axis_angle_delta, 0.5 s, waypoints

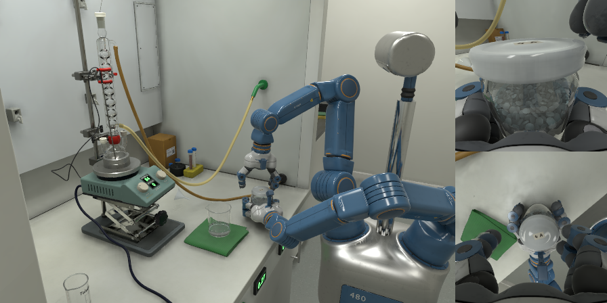R 135 -407 136, 3 -6 -100, -58 81 -7, 82, tips 0 -54 115, 15 51 117, -15 50 117. L 117 -411 48, -72 -70 -4, -70 72 0, 59, tips 0 42 116, 15 -40 117, -15 -40 117. Camera 1144 0 637, -84 -43 -34, -46 89 0

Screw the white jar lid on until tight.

right position: -0.2 1.2 -0.1; rotation: 0.13 0.09 0.99 24.2; gripper: 8.2; thumb: 0.0 0.1 0.0; index: 0.0 0.0 0.1; middle: -0.1 0.2 0.0
left position: 0.0 0.0 0.0; gripper: 4.8; thumb: 0.0 -0.3 0.0; index: 0.0 0.9 0.0; middle: 0.0 0.9 0.0
